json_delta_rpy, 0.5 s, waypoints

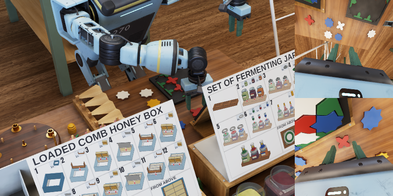R 626 -69 45, 0 -1 -100, -37 -93 1, 52. L 563 193 240, 1 1 -100, -99 13 0, 34. Base. Camera 1609 -983 1132, -65 45 -62, 61 79 -6

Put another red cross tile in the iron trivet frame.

{"right": {"position": {"x": 2.1, "y": 1.0, "z": -26.7}, "rotation": {"roll": 0.4, "pitch": -0.2, "yaw": -1.0}}, "left": {"position": {"x": 0.1, "y": 0.1, "z": -0.2}}}
